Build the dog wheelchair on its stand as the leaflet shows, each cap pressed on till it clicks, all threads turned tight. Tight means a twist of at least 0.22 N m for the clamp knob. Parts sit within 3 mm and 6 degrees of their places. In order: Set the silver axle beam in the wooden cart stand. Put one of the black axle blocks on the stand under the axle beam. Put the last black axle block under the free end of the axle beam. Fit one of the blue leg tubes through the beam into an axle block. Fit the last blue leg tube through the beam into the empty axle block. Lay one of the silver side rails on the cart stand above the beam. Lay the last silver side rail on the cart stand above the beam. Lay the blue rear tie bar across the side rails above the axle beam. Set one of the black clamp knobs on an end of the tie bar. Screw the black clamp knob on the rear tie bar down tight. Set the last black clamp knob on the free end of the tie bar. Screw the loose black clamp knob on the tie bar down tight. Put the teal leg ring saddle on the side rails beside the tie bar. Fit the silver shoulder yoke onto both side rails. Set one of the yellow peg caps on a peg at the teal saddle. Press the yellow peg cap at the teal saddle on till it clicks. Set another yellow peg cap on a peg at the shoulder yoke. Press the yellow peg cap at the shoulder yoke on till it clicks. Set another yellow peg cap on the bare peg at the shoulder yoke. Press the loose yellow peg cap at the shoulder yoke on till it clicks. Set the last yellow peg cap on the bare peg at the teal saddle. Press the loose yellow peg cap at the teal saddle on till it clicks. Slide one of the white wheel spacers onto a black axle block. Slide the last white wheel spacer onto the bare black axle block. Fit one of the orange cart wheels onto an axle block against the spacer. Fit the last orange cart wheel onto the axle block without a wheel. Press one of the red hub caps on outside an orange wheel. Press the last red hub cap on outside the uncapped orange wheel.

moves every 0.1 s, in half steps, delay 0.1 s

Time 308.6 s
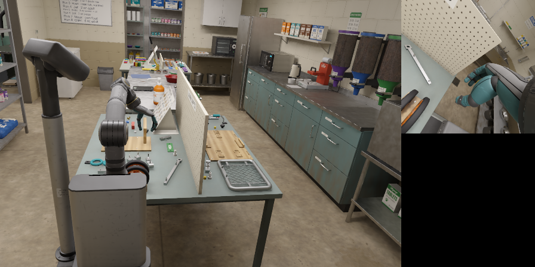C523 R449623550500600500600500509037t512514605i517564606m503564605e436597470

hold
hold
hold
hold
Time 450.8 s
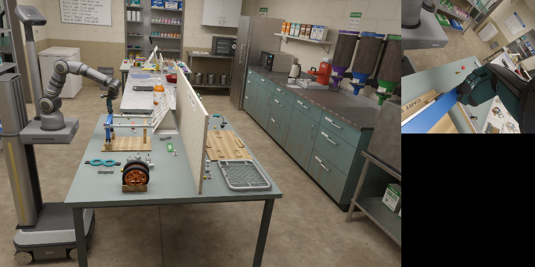C523 R366656695500600499471501596027t513519604i518558605m503559605e300585679

R503500501502642499500
R502500499502642499500
R502500499502640499500
R502500499500640500500
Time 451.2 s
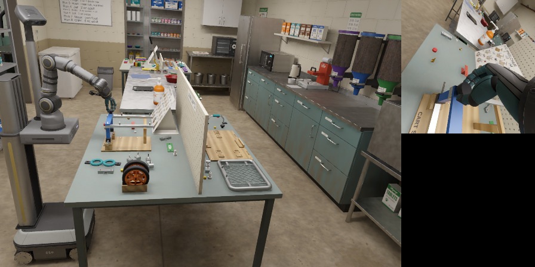C523 R366656696500600499540501592027t513519604i518558605m503560605e286582681

R504500498500634500500
R503500497501630497500
R505500496501626497500e448512567
R506498498501624497500
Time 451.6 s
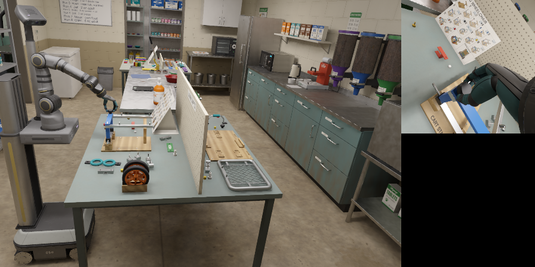C523 R366656696498600500593502538027t513519604i518559605m503560605e270582685

R506498498499626498500
R504498498500632500500e506536634
R503500497499638498500
R503502497499642498500m501493498
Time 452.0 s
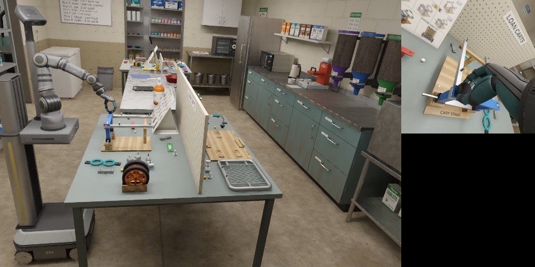C523 R366656696499600500595501468027t513519604i518559605m503560605e266585702

R503504497500642500500
R501504497500642500500e593574609
R501502497500642500500
R501502497500642500500
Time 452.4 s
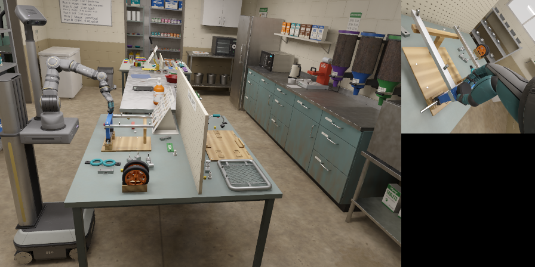C523 R366656695500600500543500410027t513519604i518558605m503560605e275595723

R501502497502642499500
R499502498502642499500
R499502498501618502500
R497502499501574502500
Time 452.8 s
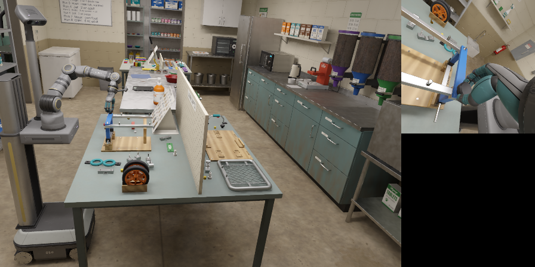C523 R367656695501600500456501410027t513519604i518559605m503560605e300610732

R497502499501534502500
hold
hold
hold
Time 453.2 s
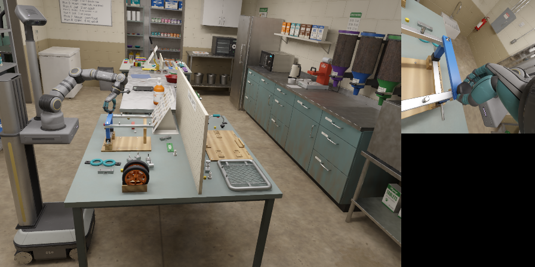C523 R366656695500600500436500423027t513519604i518559605m503560605e304611731

R502500499500500500500
hold
hold
R499500498
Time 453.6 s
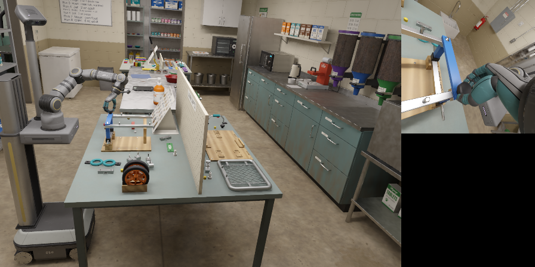C523 R367656695500600500436500423027t513519604i518559605m503560605e304612731

hold
R502500499500500500500
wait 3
R499500498502494499500t502514497i499490498m500495498
R497502499502482499500t501505499i500497499m500498499
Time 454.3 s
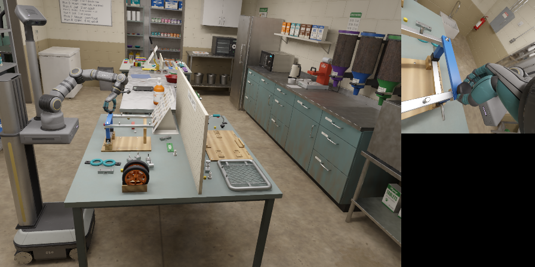C523 R367656695500600500436500423028t513519604i518559605m503560605e304612731

R498502501502446499500t500499500i500501500m500501500
R498500501501408502500i500501500
R500500500501378502500t499498500i500502500m500502500
R500498500498364501500t499498500i500502500m500503500
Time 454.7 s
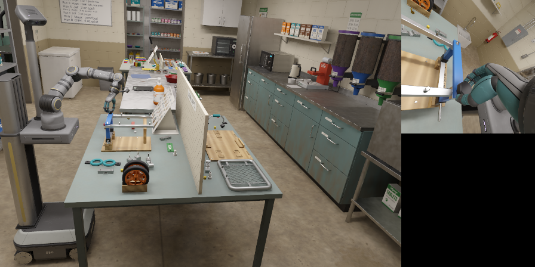C523 R366656695500600501463501407031t514517605i518561605m503561605e298609732

R499498498500358500500t499496500i500504500m500504500
R500498500498358501500t499497500
R500500500498358501500
R502502499500360500500
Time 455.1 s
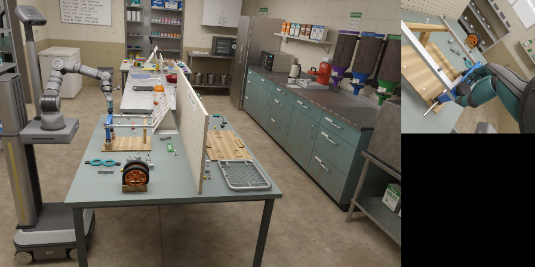C523 R366656696499600500550501413039t513514605i518565605m503565605e274595722

R502502499500360500500
R500504500500360500500
R500504500499366498500
R500506500499372498500
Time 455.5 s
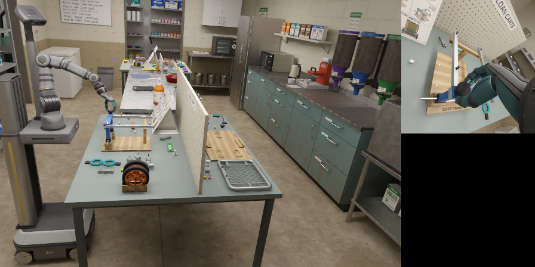C523 R366656696499600501594501465039t513513605i518565605m503565605e266587705

R501504497497376499500
R503504497498378501500
R503502497497374499500
R504500498499368498500
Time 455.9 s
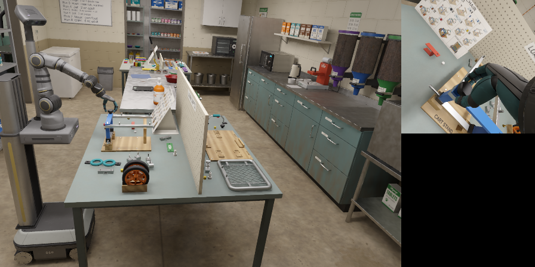C523 R366656696498600500594502534039t513513605i518565605m503565605e268582686

R504496498501364497500
R504496498501360497500
R503498497502360499500
R501500497502358499500
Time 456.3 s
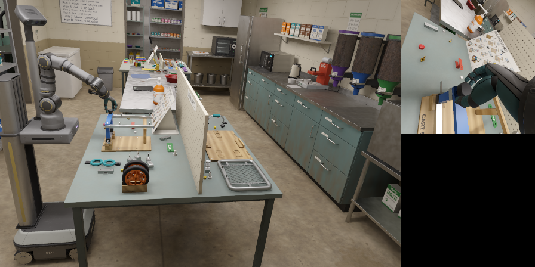C523 R366656696500600499535501594039t513513605i518565605m503565605e287582681

R500500496502358499500e614530494
R498500496500358500500
R498500496501360502500
R499500498501360502500
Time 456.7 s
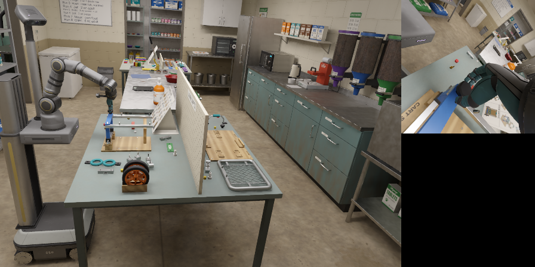C523 R366656695501600499466501594039t513513605i518565605m503565605e301586681

R502500499501382502500
R502498499501422502500
hold
hold
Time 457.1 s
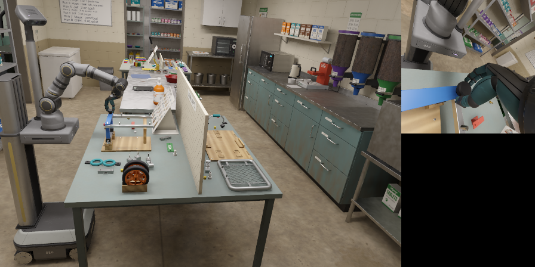C523 R366656695500600500417500555039t513513605i518565605m503565605e313592682

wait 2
Rt500503500i500497500m500498500
Rt500506500i500495500m500495500
Ri500495500
Rt500505500i500494500m500495500
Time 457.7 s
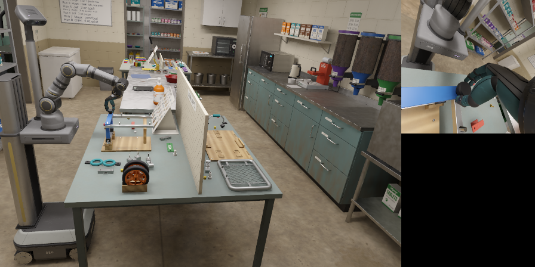C523 R366656695500600500416500555034t513516605i518563605m503563605e313592682

Rt500499500i500494500m500495500
Rt500501500i500498500m500499500
Rt500509498i500495498m500499499
Rt501518496i499491497m500497498
R501500497500504500500t502522494i499488496m501494498
R500500500500540500500t501520495
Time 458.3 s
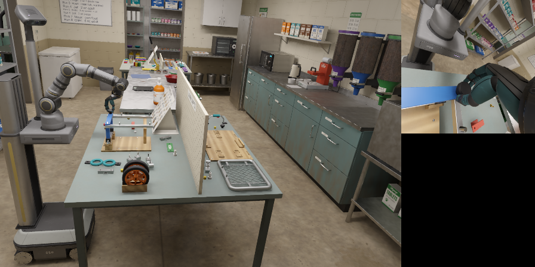C523 R366656695500600500416500555028t513518604i518559605m503559605e313592682

R500500500499584498500i499487497
R500500500499620498500t502520495
R500500500500636500500m500494498
R500500500502640499500
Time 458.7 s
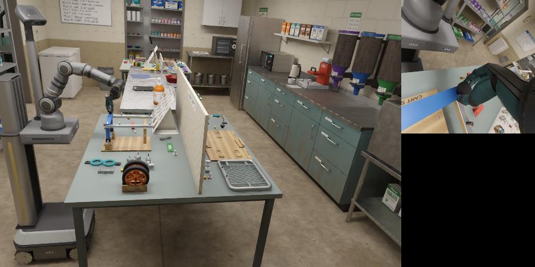C523 R366656695501600499441501581028t512518604i518559605m504559605e308589681

R502500499502640499500
R502500499502642499500
R502500499503642501500
R502500499501642502500
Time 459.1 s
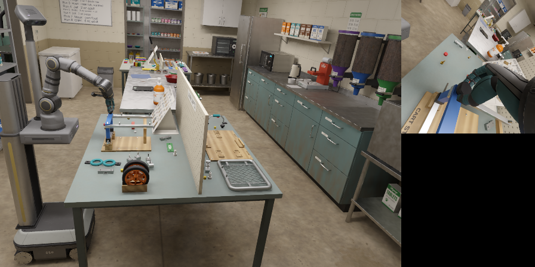C523 R366656695500600499527501596027t512519604i518559605m503559605e287582681

R502500499500640500500
R502500499500636500500
R504500498501630497500e422508541
R504500498499624498500
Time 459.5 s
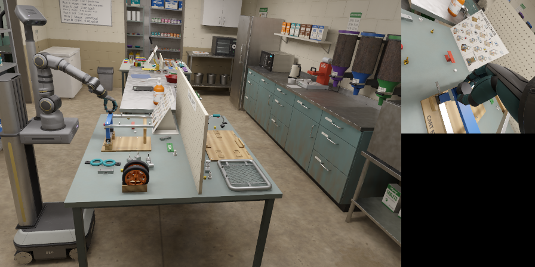C523 R366656696498600500587502549027t512519604i518559605m503559605e270582684

R504500498499622498500
R504498498499624498500e481522612
R506498498499632498500
R505500496499638498500
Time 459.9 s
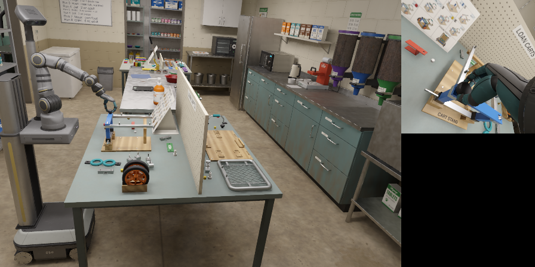C523 R366656696499600500598501482027t512519605i518559606m503559605e266585700

R503502497499642498500t504519494e547556639
R503504497500644500500
R501504497500644500500
R501504497500642500500
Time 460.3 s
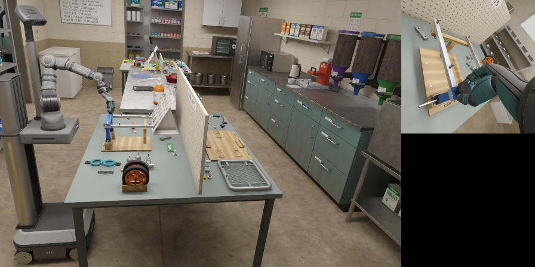C523 R366656695500600500564500423027t513519604i518559606m503559605e271592717

R500502496500642500500
R500502496500642500500
R500502496502642499500e627558514
R500502496502624499500
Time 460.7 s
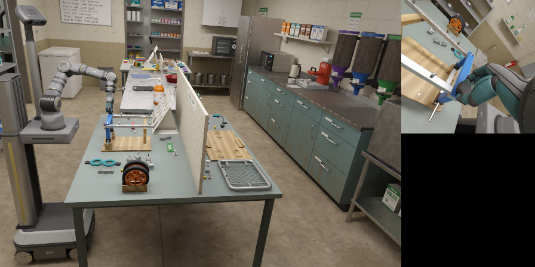C523 R366656695500600500488500401027t514519604i518559606m503559605e289603730

R500502496503584501500
Rt501519495i500487496
hold
hold
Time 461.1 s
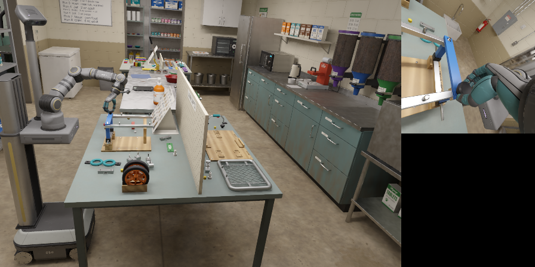C523 R366656695500600500437500422027t513518604i518558605m503559605e303609730

hold
R501500497500500500500
hold
hold
hold
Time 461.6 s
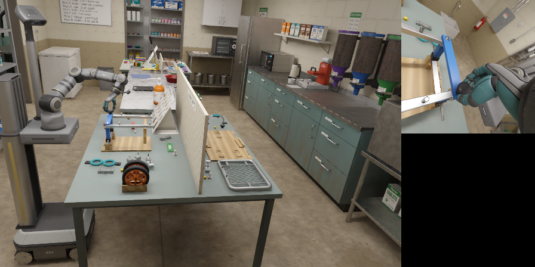C523 R366656695499600500436499423027t513518604i518558605m503558605e304610730

Rt503519495i499489497m500495499
R501500497501494497500t501509499i499495499m500498500
R501500497501484497500t500499500i500501500m501500500
R501500497501448497500m500501500
R502500499502406499500t500499500i500502500m500502500
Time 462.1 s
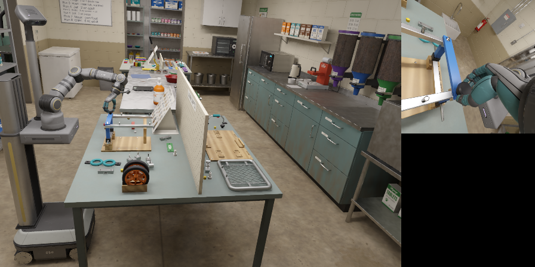C523 R366656695500600500439500421030t513517604i518559605m503559605e303610730

R502498499502376499500t500499500i500502500m500502500
R500496500500362500500t499497500i500503500m500503500e377430469
R500496500500358500500t499497500i500503500m500503500
R500498500500358500500i500503500
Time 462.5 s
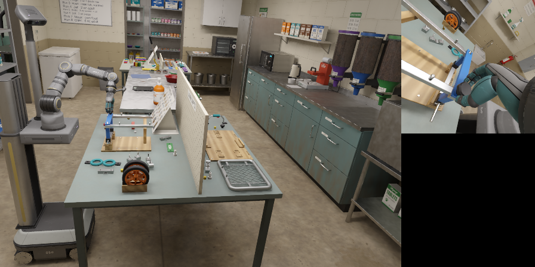C523 R366656695500600501501501400035t513514604i518562605m503562605e288602729

R500502500500360500500t500499500m500502500
R500502500500360500500
R502504499500360500500
R501504502500360500500m500501500
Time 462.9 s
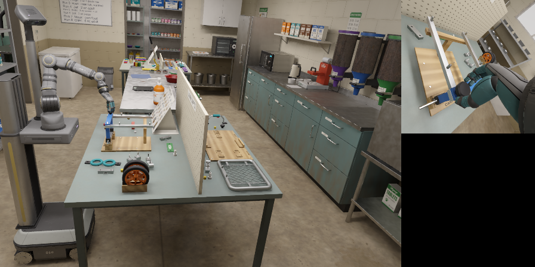C523 R366656695500600501573501431039t513513604i518564605m503564605e271590714

R501504502500366500500
R502504499497372499500
R501502497497376499500
R503502497499378498500t500501500
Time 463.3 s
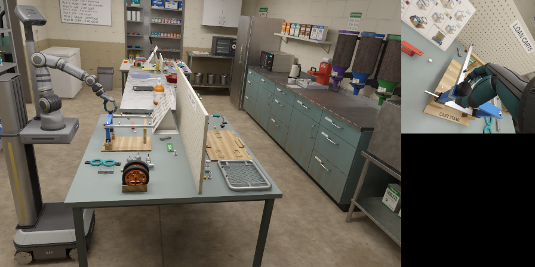C523 R366656696499600501600501509039t513513604i518564605m503565605e267582688

R503500497499374498500
R503500497499368498500
R504498498501362497500
R504498498501360497500
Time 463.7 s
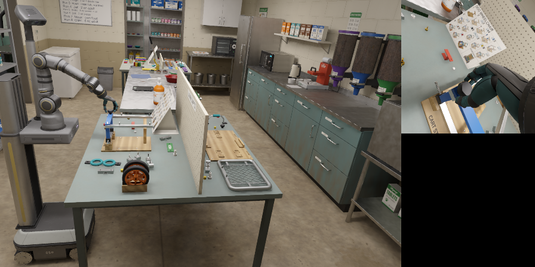C523 R366657695498600499568502573038t513514604i518564605m503565605e278581681

R504498498501360497500
R501498497502360499500
R499500498500358500500e613532496
R498500496501358502500
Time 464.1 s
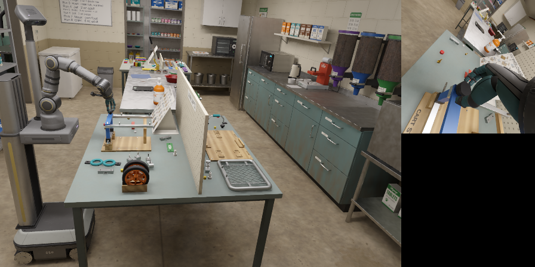C523 R366656695500600499506501600038t513514604i518564605m503565605e292583681

R500500496501360502500
R500498496501360502500
R502500499501380502500
R500500500501422502500
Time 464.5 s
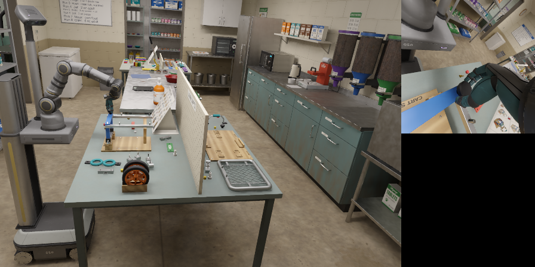C523 R366656695500600499426501567038t513514604i518564605m503565605e311591682

R500500500
hold
hold
hold
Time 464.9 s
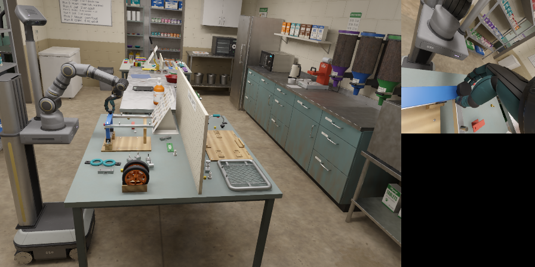C523 R366657695500600500416500555038t513514604i518564605m503565605e314592682

Rt500505500i499495500m500495500
hold
Rt500505500i500495500m500495500
Rt500499500m500495500
Rt500499500i500501500m500498500
Rt500508498i500495499
Rt501517496i499490497m500497498
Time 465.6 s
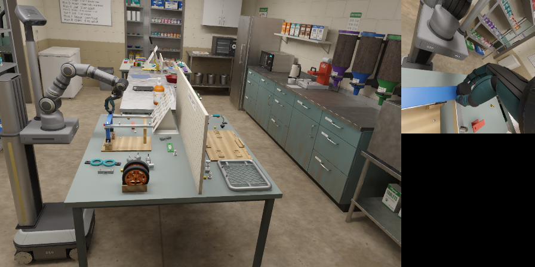C523 R366657695500600500417500555029t513518604i518559605m503560605e314592682

Rm500496498
R500498500499520498500t501516497i500490498m500495499
R500498500499564498500i500490498m501495499
R500498500501608497500
R500498500502636499500t501516496m500494498
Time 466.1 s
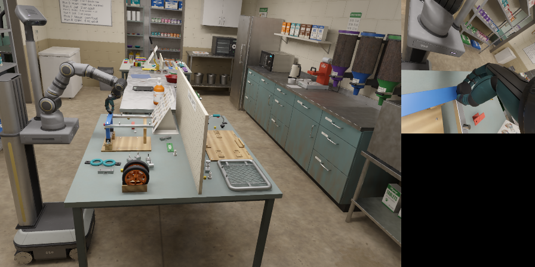C523 R366657695500600499428501569028t513519604i518559605m504560605e312591682

R501498502502646499500t502517495i499489497
R501498502503648501500
R501498502502650499500t502518495
R500498500502650499500t503520495i499488497m501493498
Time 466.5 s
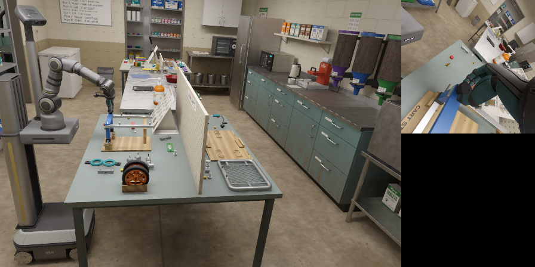C523 R366657695500600499512501599028t512519604i518558605m503559605e293583681

R502498499500650500500t503521494i499487497
R502500499500648500500
R504500498502644499500
R504498498501634497500i499486496
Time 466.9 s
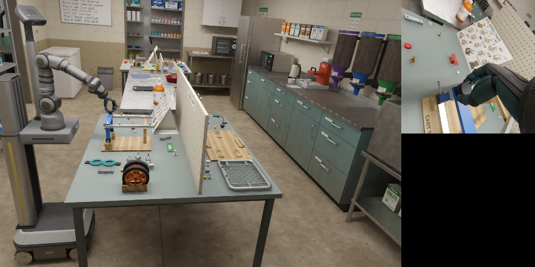C523 R366657696498600499576502565027t512519604i518559605m504560605e278581682

R504498498500624496500
R504498498498606496500
R504500498499588498500
R503500497500576500500
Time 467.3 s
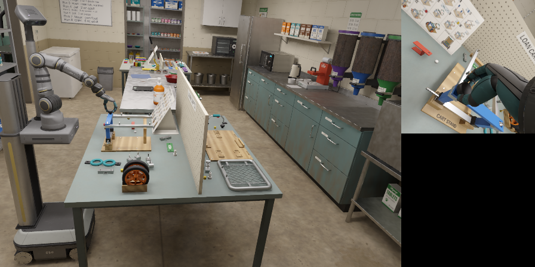C523 R366657696500600500600500497027t512519604i518559605m504560605e266583691

R503500497500570500500
R503498497500570500500
R503498497500568500500t505521494m500492497
R503500497500568500500
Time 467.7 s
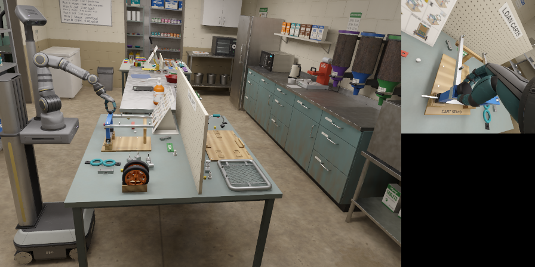C523 R366657696500600500593500463027t511519604i518559605m504560605e266584698

R503500497500568500500e524514553
R501500497500568500500
R501500497500568500500
R501500497500568500500
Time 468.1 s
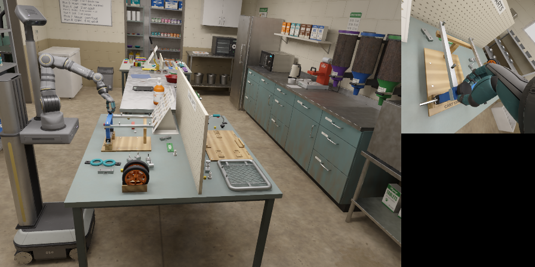C523 R366657696500600500573500431027t511519604i518558605m504560605e270586706

R500500496500568500500t507521494
R500500496500568500500
R498500496500568500500
R498500496500568500500t509521494m499491497
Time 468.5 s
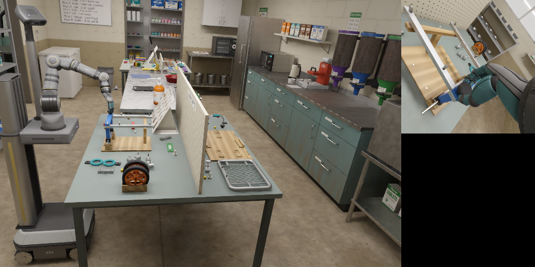C523 R366657695500600500538500407027t510519604i519558605m504560605e278591716

R499500498500566500500
R501500497500556500500
R501500497500542500500t511521494m500492498
R499500498500532500500
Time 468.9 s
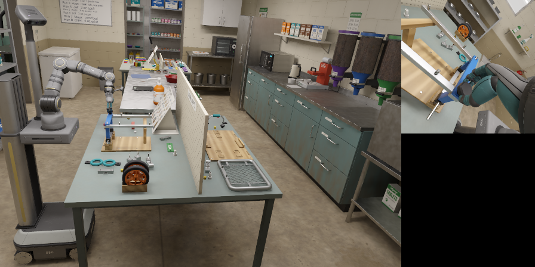C523 R367657695500600500506500400026t508520604i519558605m503560605e285596723

R499500498502526499500t514521493
R499500498502524499500
R499500498500498500500
Rt515521494m501492497
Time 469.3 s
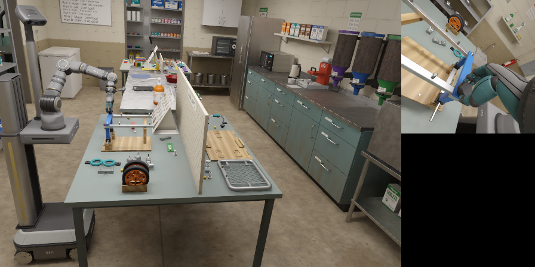C523 R367657695501600500496500400026t508520604i520558605m503560605e287598724

R499498498
hold
hold
Rt511518495i498489497m500494498
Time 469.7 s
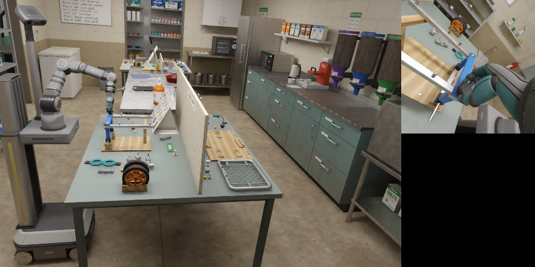C523 R367657695500600500501500400027t510519604i520558605m503559605e286597724

Rt504507499i499496499m500498499
Rt500499500i500501500m500501500
Rt500499500i500501500m500501500
Rt500498500i500502500m500501500
Rt501498500i500502500m500502500
Rt501495500i500505500m500505500
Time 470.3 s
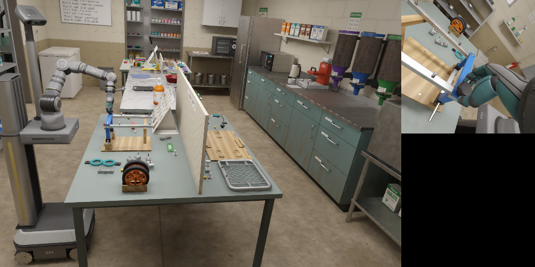C523 R367656695500600500500500400032t509516604i520561605m503562605e286597724

Rt502491500i499511500m500510500
Ri498508500m500507500
Rt502496500
hold
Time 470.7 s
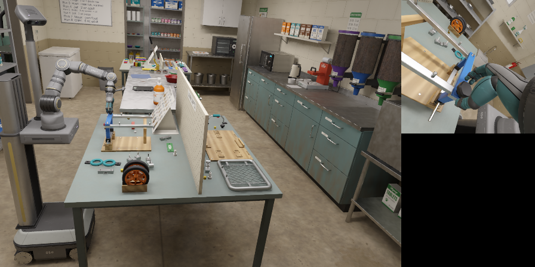C523 R366656695500600500500500400048t511509604i519570605m503570605e286597724

hold
R501498497
R501480497
R501458497
R500446489500490500500
R499446477500480500500
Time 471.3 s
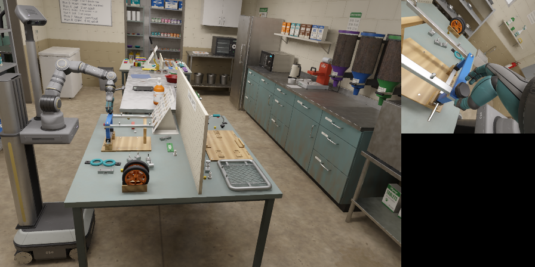C523 R366654695500600500500500400049t512509604i518570605m503570605e286596723

R499462470500460500500
R500478470501442502500
R499490472501428502500
R499496470500422500500
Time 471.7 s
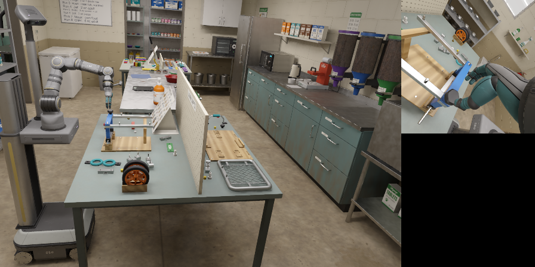C523 R366646691500600500524500403049t512509604i518570605m503570605e278590715

R500496468500420500500
R499498466500420500500
R499498466498424501500
R500498468498432501500
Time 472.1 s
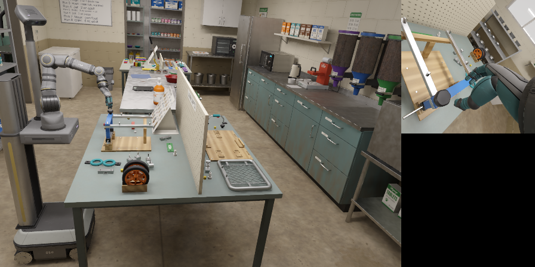C523 R366646686500600500564500423049t512509604i518570605m503570605e269586706

R500498474500446500500
R500498480500462500500
R501498487500478500500
hold
